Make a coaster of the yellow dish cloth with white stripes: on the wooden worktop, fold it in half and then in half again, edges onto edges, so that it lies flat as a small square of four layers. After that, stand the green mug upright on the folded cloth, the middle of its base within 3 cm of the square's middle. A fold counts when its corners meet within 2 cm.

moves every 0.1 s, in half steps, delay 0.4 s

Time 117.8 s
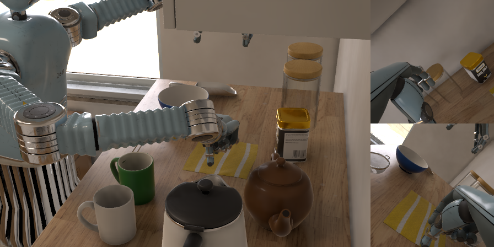C529 R510659493501600503531496595012t517562627i516611627m507570581r491563571l479561561e430612446 L519613562501600501403501526108t516477626i525345627m506345627r489344622l472344603e472602643

R501516504r500500496
R499506504r500500496l501500497
Rt499502499i500502500m500499500r500500503l501499503
Rr500500503
Ri500502500
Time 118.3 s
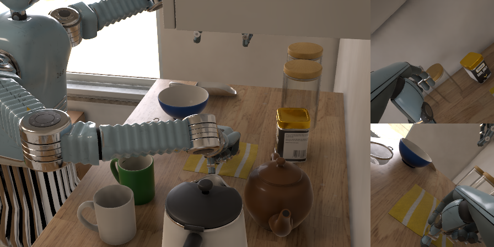C529 R511667493501600503531497595011t517562627i516611627m507569581r491563569l479561560e431616447 L519613562501600501403501526108t516477626i525345627m506345627r489344622l472344603e472602643

R499506504r499501501l500501502
R499510504
R499512504
R498512502l501500500
R498510502
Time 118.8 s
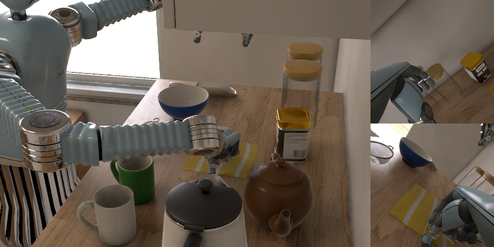C529 R510667493501600503531496595011t517564627i516613627m507569581r491562571l480560562e431617447 L519613562501600501403501526108t516477626i525345627m506345627r489344622l472344603e472602643

R500508502
R500510502
Rt499501500
hold
Rt498501500i500501501
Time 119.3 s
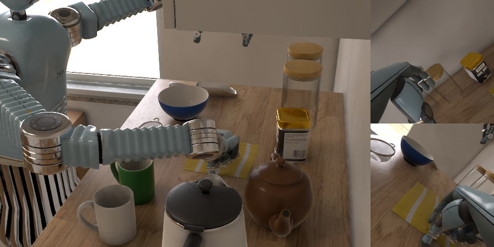C529 R510669494501600504531496595010t517564627i516613627m507569581r490563572l479561562e430618447 L519612562501600501403501526108t516477626i525345627m506345627r489344622l472344603e472602643

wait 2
R499508504t499501500i500498501
Rt500504500i501494500m501499498r500500497l501500498
R501508506t500507499i501491499m501499496r500500496l501500496
R501510508t500509499i501490499 L501502504
R501508508t500511498i501490499m500499496r500500496l501500497
R499508508t499510499i501492499m500499496r500500496l501500497
R499508508t499508498i501493499m500499496r500500496l501500497
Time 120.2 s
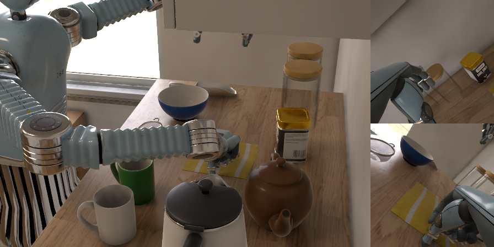C529 R511670494501600504531496595007t517566627i517610627m507569581r490563570l479561561e431618447 L519613562501600501403501526108t516477626i525345627m506345627r489344622l472344603e472602643

R499508508t499506497i500495500r500500496l500500497
R501510508t498503497i500496500m501499496r499500496l500500497
R501510510t497504499i500494500m501499496r499500496l500500497
Rt498505499i501493499m501499496l500501497
R501510510t498506499m501499496r500501498
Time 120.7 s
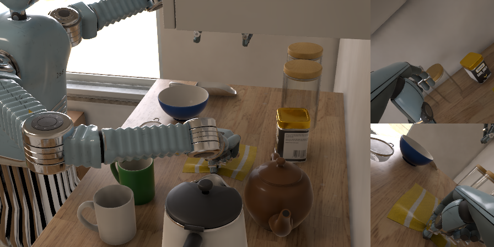C529 R511670495501600503531496595000t519580626i518597625m506567580r491562565l479561556e431618448 L519612562501600501403501526108t516477626i525345627m506345627r489344622l472344603e472602643

R501510510m501499496r500502498l500501498
R501510510m501499496
Rt498506498m501499496
R499510506m500499496r499502499
hold
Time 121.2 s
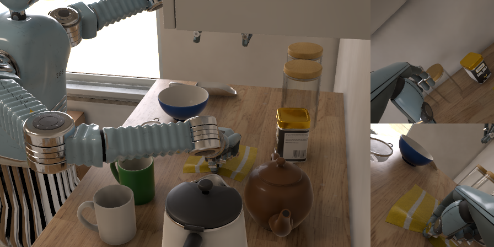C529 R511669496501600503531497595000t519579626i518596626m507568576r491562560l478562552e432618448 L519612562501600501403501526108t516477626i525345627m506345627r489344622l472344603e472602643

Rm500499496
Rm501499496
hold
Rm501499496
R501492506
R502478512
R503464520m500499496
R506456527
R510460539 L499502504
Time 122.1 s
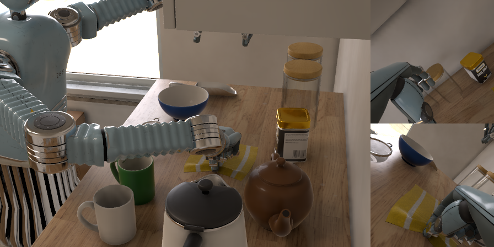C529 R512669497501600503531497595000t519580626i518596627m507570574r490565558l478563551e432618448 L519612562501600501403501525108t516477626i525345627m506345627r489344622l472344603e471602643

R513470551m501499496
R516486556e514492512
R517504560e518500516
R516518554m500500496e516512514
R512526545i501493498e509518509
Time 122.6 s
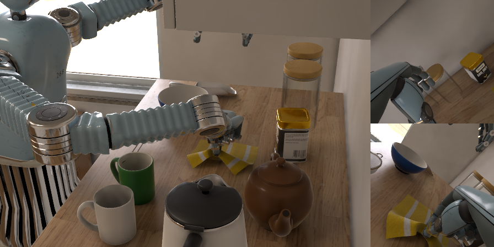C529 R513660503501600503531496595000t519580626i518596627m507570572r490565558l478563551e435614450 L519612562501600501403501526108t516477626i525345627m506345627r489344622l472344603e472601643

R511528537e505520505
R508530531e503520504
R505522522
R500510512
hold
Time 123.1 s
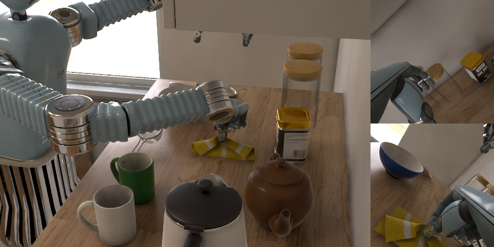C529 R518661517501600503531497595000t519580626i518596627m507571570r490565558l478563551e441614457 L519613562501600501403500526108t516477626i525345627m506345627r489344622l472344603e472602643

hold
hold
R500502502
Rt498507497
Rt498503499i500497499m500498500r500500502l501500502
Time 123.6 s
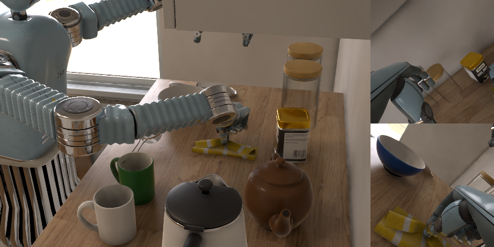C529 R519666522501600503531497595000t519580626i518596627m507571570r490565558l478563551e443616459 L519612562501600501403500526108t516477626i525345627m506345627r489344622l472344603e472602643

Rt498495501i499505500m500497507r500500505l502498507
Rt497491502i498511501m500499506r500497510l501499507 L498502502
Rt497491502i498512501m501497509r500499510
Ri499507500l500500502
Ri500502500m500499505r500500503l501500502
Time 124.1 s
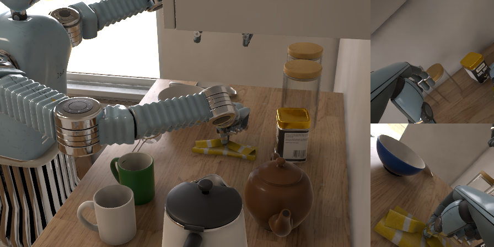C529 R519666521501600503531497595000t519580626i518596627m507571571r490564559l478563552e443617459 L519612562501600501403500526108t516477626i525345627m506345627r489344622l472344603e472602643

Rt499500500m500500504r500500502l501500502
Rm500501503l501500502
Rl501500502
Rm500499503
hold
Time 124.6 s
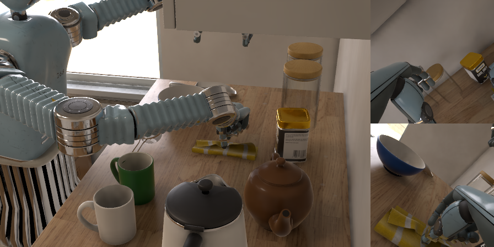C529 R519666521501600503531497595002t517570628i516608627m507569577r490563570l479561559e443617459 L519612562501600501403501526108t516477626i525345627m506345627r489344622l472344603e472602643

Rt499501500l501499501
Rt499500500
hold
R499498504m501499501
R501480508
